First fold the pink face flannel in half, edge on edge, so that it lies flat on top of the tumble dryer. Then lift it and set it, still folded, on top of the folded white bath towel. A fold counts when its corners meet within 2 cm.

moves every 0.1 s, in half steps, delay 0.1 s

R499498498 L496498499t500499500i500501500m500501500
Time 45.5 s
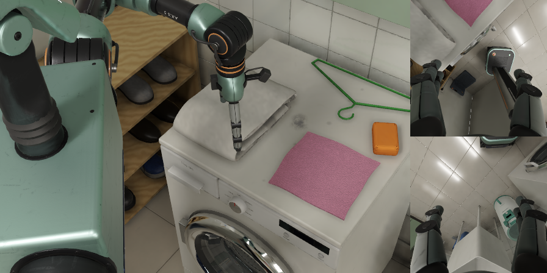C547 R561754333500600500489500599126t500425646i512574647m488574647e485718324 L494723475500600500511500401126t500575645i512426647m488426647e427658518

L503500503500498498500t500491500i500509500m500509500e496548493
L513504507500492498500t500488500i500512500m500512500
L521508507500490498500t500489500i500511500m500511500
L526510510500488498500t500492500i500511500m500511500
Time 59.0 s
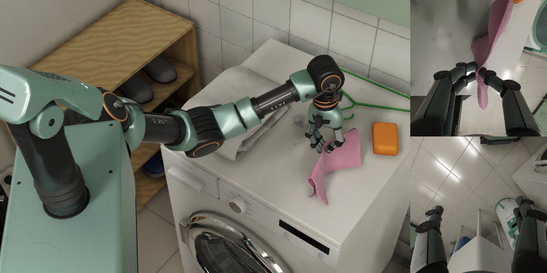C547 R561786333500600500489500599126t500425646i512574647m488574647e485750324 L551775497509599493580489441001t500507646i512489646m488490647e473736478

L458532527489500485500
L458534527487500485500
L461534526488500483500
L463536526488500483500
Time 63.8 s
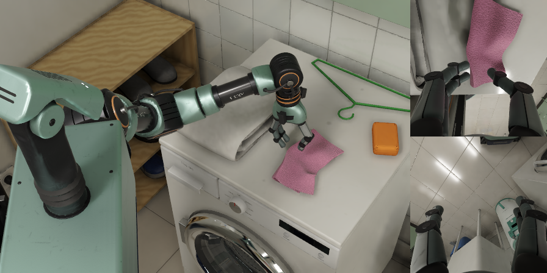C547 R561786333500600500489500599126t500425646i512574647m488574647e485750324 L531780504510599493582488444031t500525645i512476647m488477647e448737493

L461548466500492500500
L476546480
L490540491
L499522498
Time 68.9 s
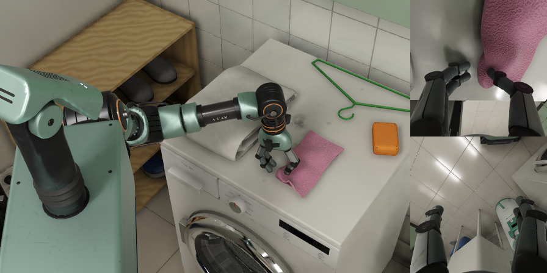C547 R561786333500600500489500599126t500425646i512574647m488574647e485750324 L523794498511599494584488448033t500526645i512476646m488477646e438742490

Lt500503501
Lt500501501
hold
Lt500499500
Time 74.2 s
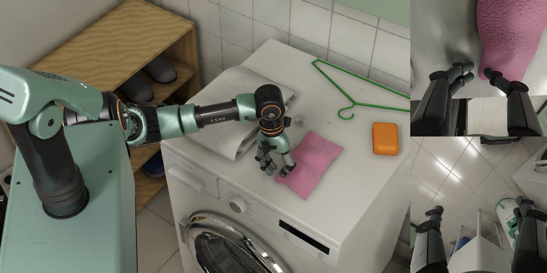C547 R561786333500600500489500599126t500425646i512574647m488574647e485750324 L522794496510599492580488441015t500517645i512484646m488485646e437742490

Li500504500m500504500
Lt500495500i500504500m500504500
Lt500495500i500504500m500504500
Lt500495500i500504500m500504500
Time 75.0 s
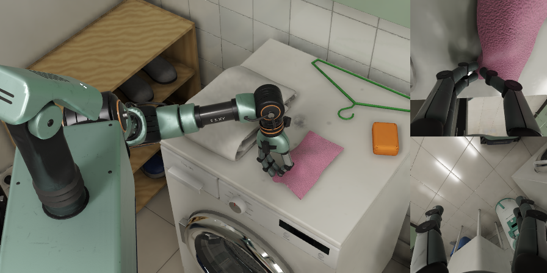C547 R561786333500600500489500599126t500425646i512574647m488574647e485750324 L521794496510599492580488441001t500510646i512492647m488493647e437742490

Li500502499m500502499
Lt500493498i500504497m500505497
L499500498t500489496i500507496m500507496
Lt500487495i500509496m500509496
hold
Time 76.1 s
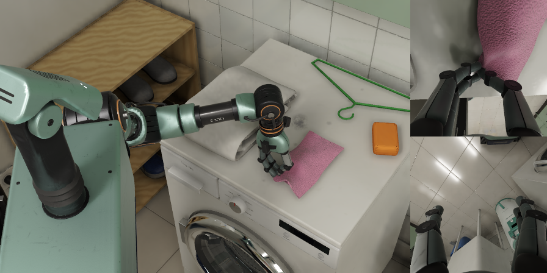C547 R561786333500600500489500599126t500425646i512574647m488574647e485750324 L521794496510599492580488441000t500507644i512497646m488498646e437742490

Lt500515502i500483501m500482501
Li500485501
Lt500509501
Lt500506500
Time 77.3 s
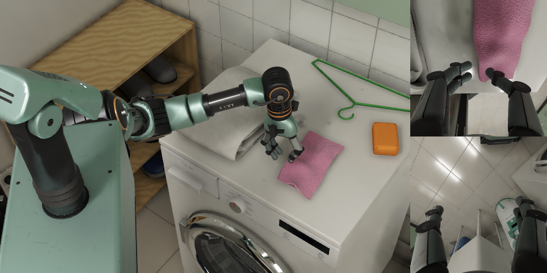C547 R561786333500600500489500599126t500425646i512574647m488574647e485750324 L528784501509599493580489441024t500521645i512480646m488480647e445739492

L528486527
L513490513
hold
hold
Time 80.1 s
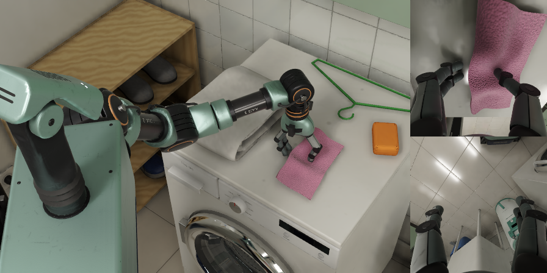C547 R561786333500600500489500599126t500425646i512574647m488574647e485750324 L537795510507600495584492446055t500536645i512465647m488465647e458740486

hold
L498498500
L498500500
L498502500t500501500
hold
L499502498
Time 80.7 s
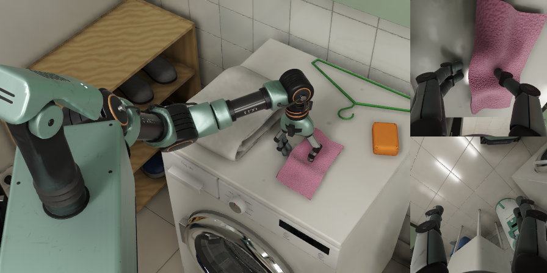C547 R561786333500600500489500599126t500425646i512574647m488574647e485750324 L537795510507600495584491446055t500537645i512465647m488465647e458740486

L499504498
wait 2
Lt500495500i500505500m500505500
hold
Li500505500
Lt500495500i500505500m500505500
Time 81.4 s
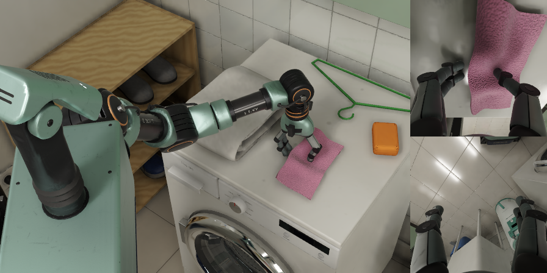C547 R561786333500600500489500599126t500425646i512574647m488574647e485750324 L537795510507600496584492446049t500534645i512468647m488468647e458740486

Lt500495500i500505500m500505500
Lt500495500i500505500m500505500
Lt500495500i500505500m500505500
Lt500495500i500505500m500505500
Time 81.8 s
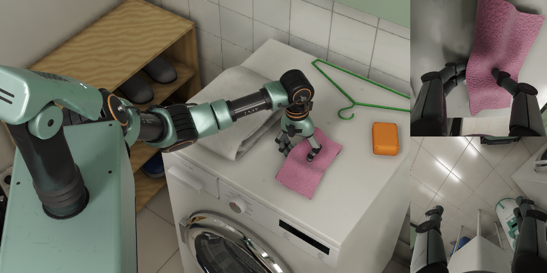C547 R561786333500600500489500599126t500425646i512574647m488574647e485750324 L538795510507600495584491446041t500531645i512474646m488472646e458740486

Lt500495500i500505500m500505500
Lt500495500i500505500m500505500
Lt500495500i500505500m500505500
L496504501t500495500i500505500m500505500
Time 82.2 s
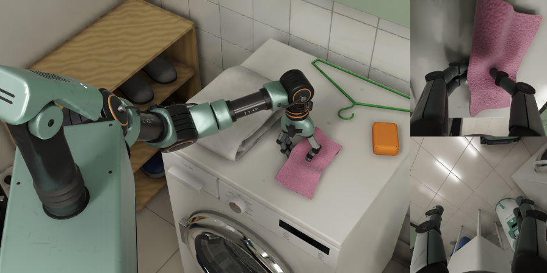C547 R561786333500600500489500599126t500425646i512574647m488574647e485750324 L538795510508600495584491446033t500528646i512479646m488477646e458740486

Lt500495500i500505500m500505500
Lt500499500i500505500m500505500
Li500505500m500505500
Li500505500m500506500
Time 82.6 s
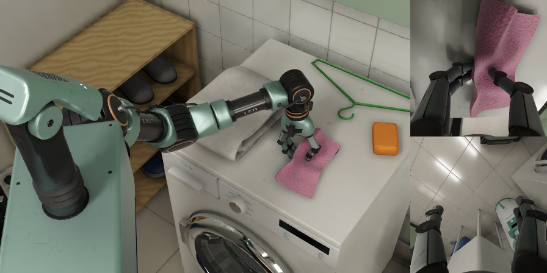C547 R561786333500600500489500599126t500425646i512574647m488574647e485750324 L538795510508600495584491446026t500526646i512484647m488482647e458740486

Li500505500m500506500
L496506499t500499500i500505500m500507499
Li500506500m500508499
L496504499i500506500
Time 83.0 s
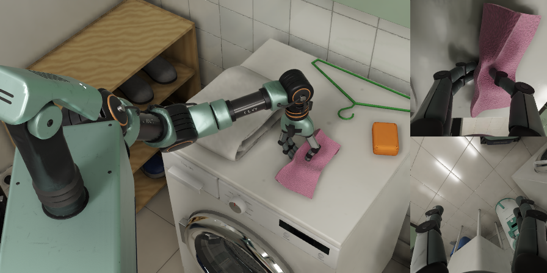C547 R561786333500600500489500599126t500425646i512574647m488574647e485750324 L537795510508600495584491446023t500528646i512489647m488485648e458740486

Li500506499m500507499
Lt500498499i500507499m500508499
Lt500498499i500507499m500508499
Lt500498499i500507499m500508498
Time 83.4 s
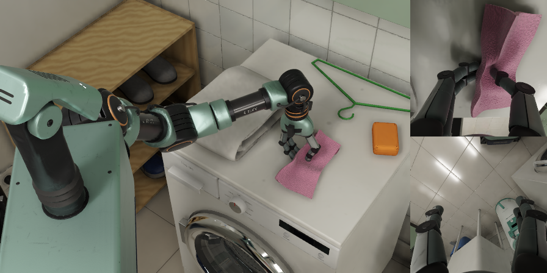C547 R561786333500600500489500599126t500425646i512574647m488574647e485750324 L537795510508600495584491446021t500529646i512493647m488489648e458740486

Lt500499500m500509499
Lt500497499i500504498m500505498
Lt500491498i500506496m500507496
L499506498t500486497i500509496m500510495
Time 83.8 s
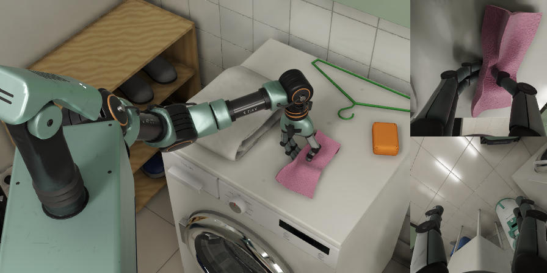C547 R561786333500600500489500599126t500425646i512574647m488574647e485750324 L537795510508600495584491446019t500531646i512497647m488494648e458740486

L499504498t500486497i500509496m500510495
hold
hold
Lm500507497
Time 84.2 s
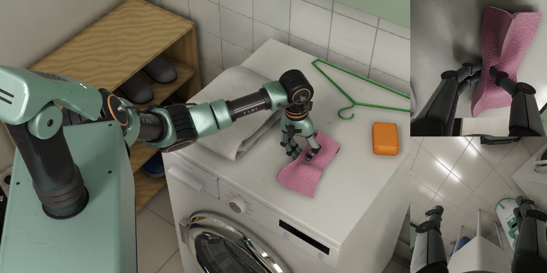C547 R561786333500600500489500599126t500425646i512574647m488574647e485750324 L537795510508600495584491446013t500528645i512499646m488497646e458740486

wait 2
L494484501499498498500
L491462504497498495500
L485446511496500493500t500491498i500508497
L481440518496500493500t500492498i500507497m500505498
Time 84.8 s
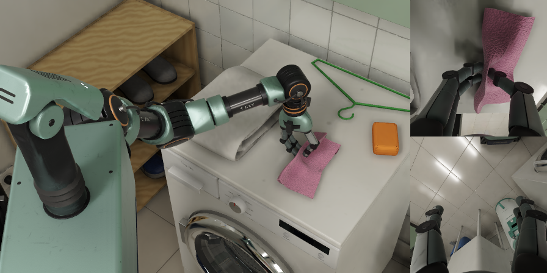C547 R561786333500600500489500599126t500425646i512574647m488574647e485750324 L537790511510599494584488447005t500523644i512501645m488501644e456739488

L475442525495500495500
L472440532495500495500
L469442536497500495500m500506498
L467444535497500495500
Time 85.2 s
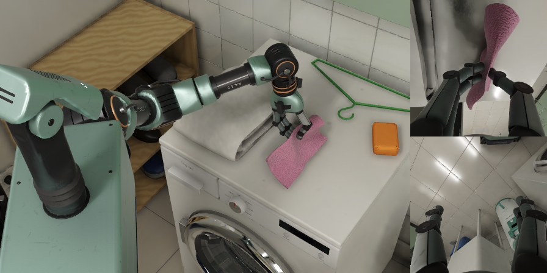C547 R561786333500600500489500599126t500425646i512574647m488574647e485750324 L532778517514599491583483447005t500523645i512502645m488501645e449733497

L464454539497504495500t500491497
L459464543497508495500
L455478549497514497500
L450486552497516497500
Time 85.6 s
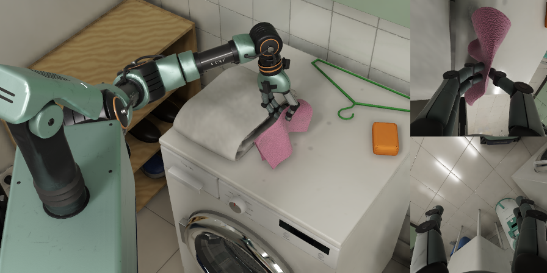C547 R561786333500600500489500599126t500425646i512574647m488574647e485750324 L524770526517598488580479444005t500524645i512502645m488501645e440722507

L451492550497518497500
L450492552497518497500
L452498552499512498500
L454502553
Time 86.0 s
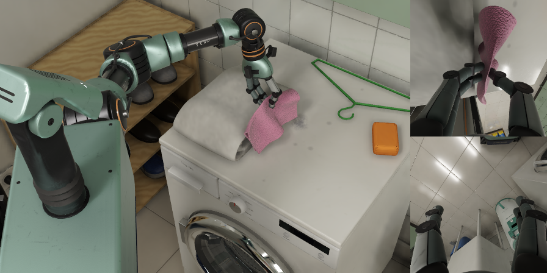C547 R561786333500600500489500599126t500425646i512574647m488574647e485750324 L515769537517597484572476435004t500523645i512502645m488501645e433711512

L454506553500502498500
L454508553
L455510551
L457510549
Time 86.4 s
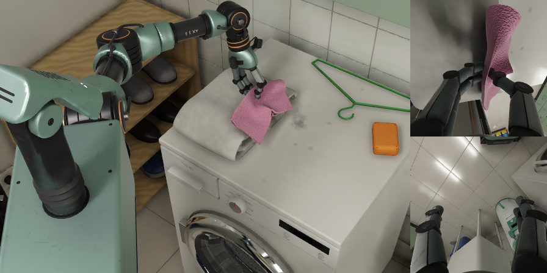C547 R561786333500600500489500599126t500425646i512574647m488574647e485750324 L505771550518597483571475434004t500523645i512502645m488501645e429704515

L459512542500500500500
L463514532
L464516528
L467516525500500500500
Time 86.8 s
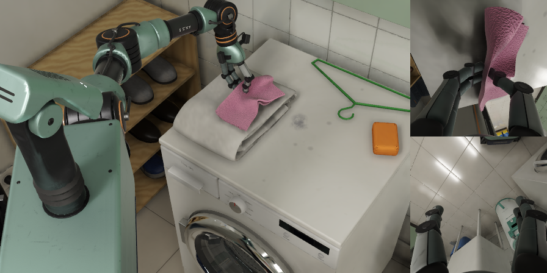C547 R561786333500600500489500599126t500425646i512574647m488574647e485750324 L498774558518597483571475434004t500523645i512502645m488501645e429704515

L468514523
L470512522
L480506514
hold
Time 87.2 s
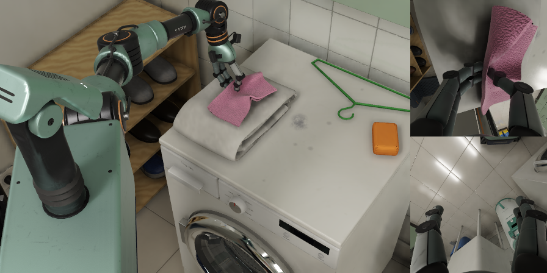C547 R561786333500600500489500599126t500425646i512574647m488574647e485750324 L492777563518597483571475435005t500523645i512501646m488502645e429705514

hold
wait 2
L497498497500500500500t500492498i500505497m500503498
Lt500496499i500495500m500493501
Lt500501501i500480501m500479502
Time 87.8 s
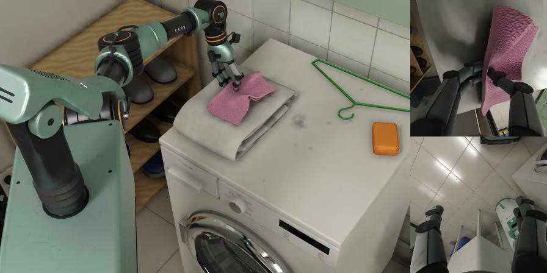C547 R561786333500600500489500599126t500425646i512574647m488574647e485750324 L492777563518597483571475435005t500523645i512501646m488502645e430706514

Lt500504501i500477500m500475501
Lt500505501i500478500m500479501
Li500485500
Li500488500m500490501
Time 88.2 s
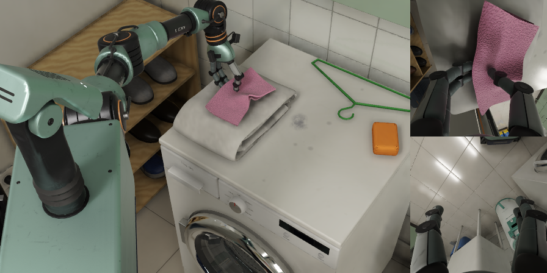C547 R561786333500600500489500599126t500425646i512574647m488574647e485750324 L492777563518597483571475435027t500526645i512481646m488481646e430706514

Li500491501m500492501
Li500492501m500492501
hold
Lm500493501
Li500495502
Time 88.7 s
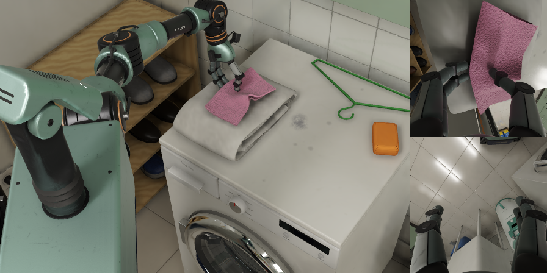C547 R561786333500600500489500599126t500425646i512574647m488574647e485750324 L492777563518597483571475434037t500527646i512473645m488474646e430706514

hold
L498496500502500500500
L500476498505500505500i500495502
L510456492510500511500
L525444483513500513500i500502500m500502500
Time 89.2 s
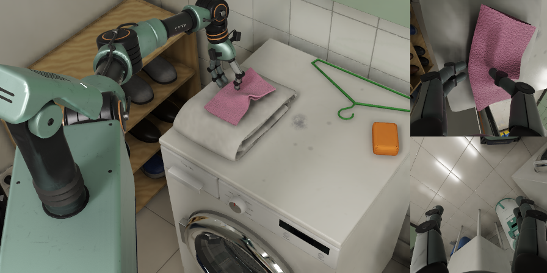C547 R561786333500600500489500599126t500425646i512574647m488574647e485750324 L493773563514598486572480434041t500527646i512469648m488469647e429703515

L538444470513500515500i500505499m500504500
L553444459515500516500m500505500
L557450458515500514500
L549460467512500511500
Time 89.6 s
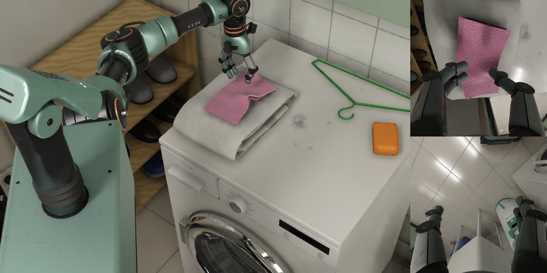C547 R561786333500600500489500599126t500425646i512574647m488574647e485750324 L502763558505600496573494432037t500527646i512473647m488473647e432704515

L530472476506500508500
L513484487503500505500
hold
hold
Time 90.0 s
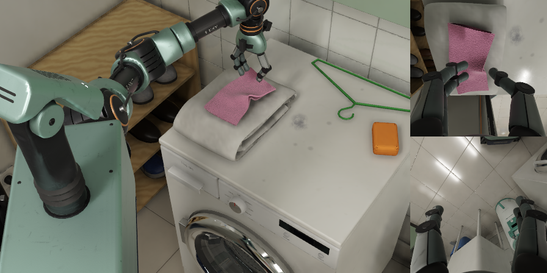C547 R561786333500600500489500599126t500425646i512574647m488574647e485750324 L508759554499600500574500432036t500527646i512473647m488474647e440710512

hold
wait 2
L497498495
hold
hold
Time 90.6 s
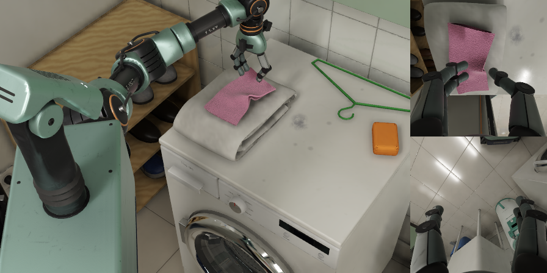C547 R561786333500600500489500599126t500425646i512574647m488574647e485750324 L508759554499600500574500432036t500527646i512473647m488474647e441710512

hold
L504508509507504498500t500499500i500501500m500501500
L511518523512510493500t500495499i500504499m500504499
L516530535517516490500t500497500i500503500m500502500
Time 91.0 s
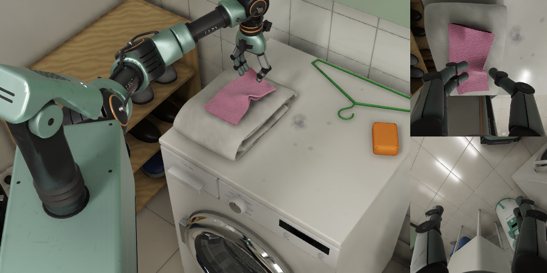C547 R561786333500600500489500599126t500425646i512574647m488574647e485750324 L508760555500600501573501432036t500527646i512474647m488474647e441711512

L517536541519516490500t500497499i500503499m500503499
L513544532516514492500t500501500i500501500m500500501
L510544519512510495500t500501500
L504542509
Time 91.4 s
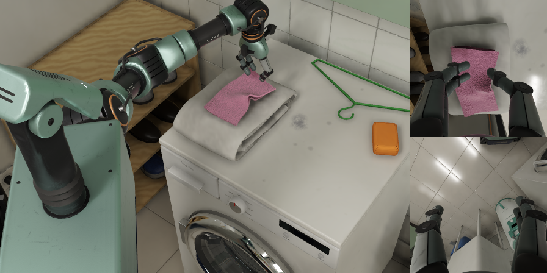C547 R561786333500600500489500599126t500425646i512574647m488574647e485750324 L512768563507599512565505424030t500524645i512477646m488477646e442714510

L500534502
L497518497500500498500m500500499
hold
hold
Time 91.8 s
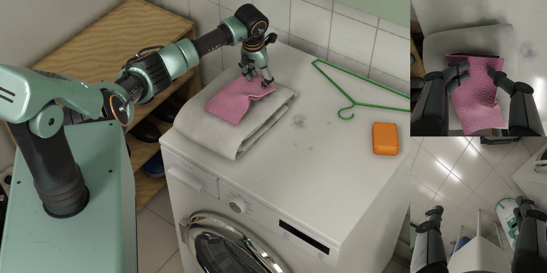C547 R561786333500600500489500599126t500425646i512574647m488574647e485750324 L513775564509599514564506423031t500525645i512477646m488476647e443717508

hold
hold
L499500498
L499502498
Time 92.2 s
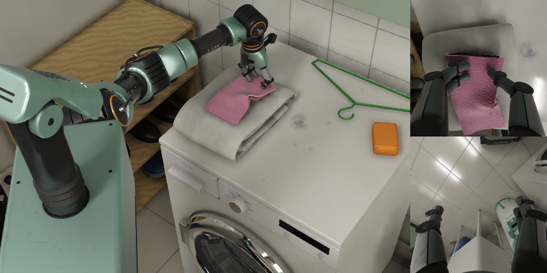C547 R561786333500600500489500599126t500425646i512574647m488574647e485750324 L513775564509599514564505423031t500525645i512477646m488476646e443717509

L499504498
L497504497
L497504497
L499506498t500500501m500500501
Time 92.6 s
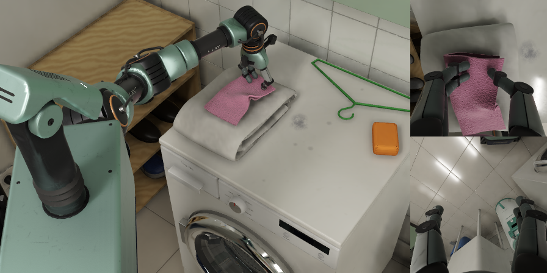C547 R561786333500600500489500599126t500425646i512574647m488574647e485750324 L513776564509599515564505423031t500524645i512477646m488476646e443718508

L499496498
hold
hold
Lt500501500
